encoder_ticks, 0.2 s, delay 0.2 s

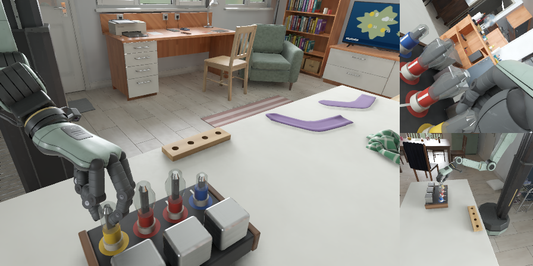R joints -12 16 90 20 -53 -45, 715 202 140, 42 0 -91, 63 72 29, 22, tips 18 35 148, 31 75 150, 7 78 150, -14 52 67. Torso joints 724. Camera 1057 200 479, -77 39 -50, 43 90 4
1912,2229,3075,2278,1448,1540,22,18,35,148,31,75,150,7,78,150,-14,52,67,724

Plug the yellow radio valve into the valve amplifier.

1912,2230,3086,2275,1432,1544,7,23,62,139,29,62,146,7,64,145,-14,52,67,724
